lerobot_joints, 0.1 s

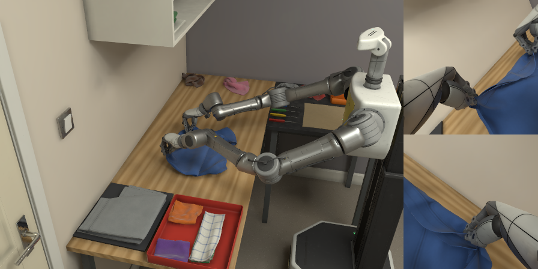R joints 61 21 -50 54 25 -55 50, 892 -151 54, 15 -1 -99, 99 -4 15, 0, tips 18 45 134, 26 53 135, 4 50 133, -11 49 130. L joints 58 28 -42 62 45 -36 12, 906 142 107, 34 -17 -92, -83 41 -38, 0, tips 18 -46 135, 27 -56 136, 8 -54 135, -11 -51 132. Torso joints 678. Base. Camera 377 1663 1195, 20 -83 -53, -97 -24 0
{"right_j1.pos": 60.9, "right_j2.pos": 21.4, "right_j3.pos": -50.0, "right_j4.pos": 53.7, "right_j5.pos": 25.0, "right_j6.pos": -54.5, "right_j7.pos": 49.6, "right_grip.pos": 0, "right_thumb_x.pos": 17.6, "right_thumb_y.pos": 45.1, "right_thumb_z.pos": 134.1, "right_index_x.pos": 26.0, "right_index_y.pos": 52.9, "right_index_z.pos": 135.4, "right_middle_x.pos": 3.8, "right_middle_y.pos": 49.6, "right_middle_z.pos": 133.3, "right_ring_x.pos": -11.0, "right_ring_y.pos": 49.5, "right_ring_z.pos": 130.4, "left_j1.pos": 57.7, "left_j2.pos": 27.9, "left_j3.pos": -42.1, "left_j4.pos": 61.9, "left_j5.pos": 45.4, "left_j6.pos": -36.1, "left_j7.pos": 12.1, "left_grip.pos": 0, "left_thumb_x.pos": 17.7, "left_thumb_y.pos": -46.1, "left_thumb_z.pos": 135.1, "left_index_x.pos": 26.7, "left_index_y.pos": -55.8, "left_index_z.pos": 136.2, "left_middle_x.pos": 8.2, "left_middle_y.pos": -54.3, "left_middle_z.pos": 135.0, "left_ring_x.pos": -11.4, "left_ring_y.pos": -51.1, "left_ring_z.pos": 131.5, "t1.pos": 677.6, "forward.pos": 0.0, "left.pos": 0.0, "turn_left.pos": 0.0}

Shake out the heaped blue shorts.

{"right_j1.pos": 59.3, "right_j2.pos": 23.9, "right_j3.pos": -49.0, "right_j4.pos": 59.8, "right_j5.pos": 21.8, "right_j6.pos": -54.6, "right_j7.pos": 51.3, "right_grip.pos": 0, "right_thumb_x.pos": 23.4, "right_thumb_y.pos": 87.2, "right_thumb_z.pos": 108.6, "right_index_x.pos": 17.6, "right_index_y.pos": 26.8, "right_index_z.pos": 121.3, "right_middle_x.pos": 5.3, "right_middle_y.pos": 41.0, "right_middle_z.pos": 128.3, "right_ring_x.pos": -10.9, "right_ring_y.pos": 50.9, "right_ring_z.pos": 131.0, "left_j1.pos": 55.4, "left_j2.pos": 26.8, "left_j3.pos": -39.5, "left_j4.pos": 65.2, "left_j5.pos": 34.4, "left_j6.pos": -37.9, "left_j7.pos": 21.2, "left_grip.pos": 0, "left_thumb_x.pos": 24.5, "left_thumb_y.pos": -91.8, "left_thumb_z.pos": 108.3, "left_index_x.pos": 17.7, "left_index_y.pos": -28.7, "left_index_z.pos": 122.0, "left_middle_x.pos": 5.7, "left_middle_y.pos": -41.5, "left_middle_z.pos": 128.0, "left_ring_x.pos": -11.4, "left_ring_y.pos": -50.9, "left_ring_z.pos": 130.8, "t1.pos": 677.6, "forward.pos": 0.0, "left.pos": -0.2, "turn_left.pos": 0.0}
